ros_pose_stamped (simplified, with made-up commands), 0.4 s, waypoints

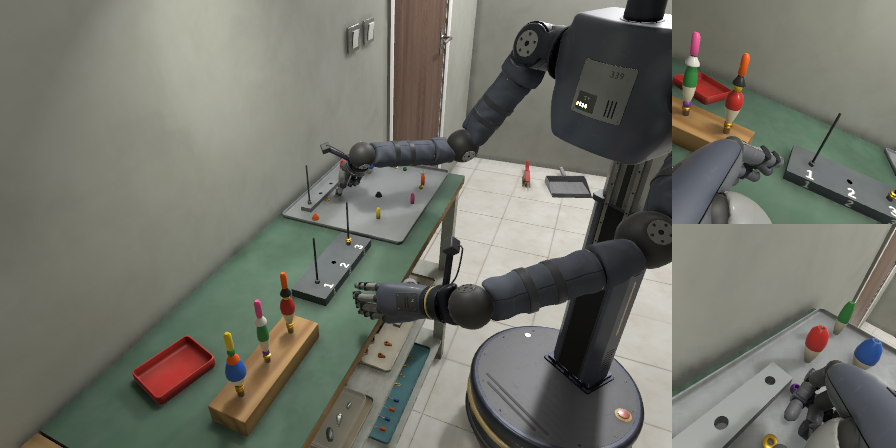R 492 -545 23, 29 -23 -93, -56 -83 3, 12, tips 18 28 106, 17 66 108, 6 43 74, -10 40 66, -21 39 60. L 665 14 111, -30 -79 -54, -92 38 -4, 96, tips 15 12 123, 21 -106 124, 4 -106 125, -12 -107 122, -28 -104 102. Base. Camera 1077 660 755, -36 -76 -54, -89 46 -5
right_pose: {position: {x: 0.4916, y: -0.5448, z: 0.0232}, orientation: {x: 0.940, y: -0.284, z: 0.176, w: 0.070}}
right_gripper: {position: 0.0117}
right_thumb: {thumb_x: 0.0177, thumb_y: 0.0280, thumb_z: 0.1059}
right_index: {index_x: 0.0174, index_y: 0.0660, index_z: 0.1076}
right_middle: {middle_x: 0.0062, middle_y: 0.0434, middle_z: 0.0738}
right_ring: {ring_x: -0.0099, ring_y: 0.0400, ring_z: 0.0660}
right_little: {little_x: -0.0210, little_y: 0.0386, little_z: 0.0598}
left_pose: {position: {x: 0.6647, y: 0.0144, z: 0.1110}, orientation: {x: 0.481, y: -0.733, z: 0.281, w: 0.389}}
left_gripper: {position: 0.0960}
left_thumb: {thumb_x: 0.0151, thumb_y: 0.0120, thumb_z: 0.1231}
left_index: {index_x: 0.0211, index_y: -0.1057, index_z: 0.1242}
left_middle: {middle_x: 0.0040, middle_y: -0.1062, middle_z: 0.1253}
left_ring: {ring_x: -0.0125, ring_y: -0.1069, ring_z: 0.1215}
left_little: {little_x: -0.0281, little_y: -0.1044, little_z: 0.1022}
base: {forward: 0.0000, left: 0.0000, turn_left: 0.000}

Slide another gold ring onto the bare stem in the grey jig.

right_pose: {position: {x: 0.4980, y: -0.5506, z: 0.0009}, orientation: {x: 0.940, y: -0.284, z: 0.177, w: 0.070}}
right_gripper: {position: 0.0119}
right_thumb: {thumb_x: 0.0177, thumb_y: 0.0281, thumb_z: 0.1058}
right_index: {index_x: 0.0173, index_y: 0.0657, index_z: 0.1076}
right_middle: {middle_x: 0.0062, middle_y: 0.0435, middle_z: 0.0741}
right_ring: {ring_x: -0.0100, ring_y: 0.0402, ring_z: 0.0655}
right_little: {little_x: -0.0207, little_y: 0.0386, little_z: 0.0598}
left_pose: {position: {x: 0.6649, y: 0.0142, z: 0.1109}, orientation: {x: 0.481, y: -0.733, z: 0.281, w: 0.389}}
base: {forward: 0.0000, left: -0.0001, turn_left: 0.000}
